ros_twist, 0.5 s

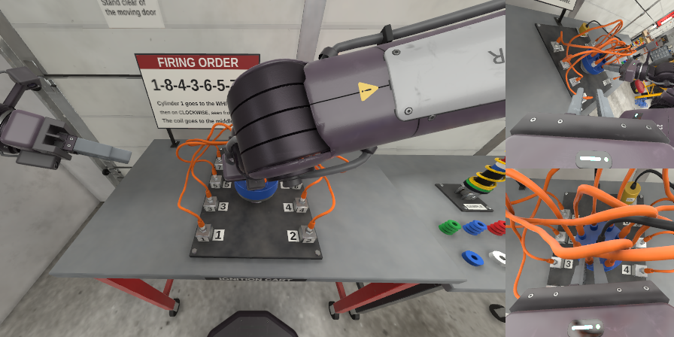R 429 10 143, 55 9 -83, 16 -99 0, 13. L 388 252 236, 28 -76 -58, -52 -63 58, 24. Base. Head 0 43. Camera 136 2 441, 73 0 -68, 0 -100 0

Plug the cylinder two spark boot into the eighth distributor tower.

right_twist: {linear: {x: 0.000, y: 0.000, z: -0.037}, angular: {x: -0.01, y: 0.04, z: 0.01}}
right_gripper: {position: 0.000}
left_twist: {linear: {x: -0.001, y: 0.000, z: 0.000}, angular: {x: 0.00, y: 0.00, z: 0.00}}
left_gripper: {position: 0.024}
cmd_vel: {linear: {x: 0.000, y: 0.000}, angular: {z: 0.000}}
head: {pan: 0.00, tilt: 0.00}
